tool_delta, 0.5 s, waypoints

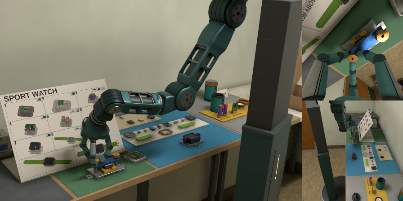R -163 636 1212, 1 100 0, 85 -1 -53, 25, tips 0 -21 150, 18 11 152, -17 10 152. Base. Camera 694, 1 32 95, 100 -5 0

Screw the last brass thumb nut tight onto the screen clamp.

R500499500501500489481t500508498i488493494m512493494
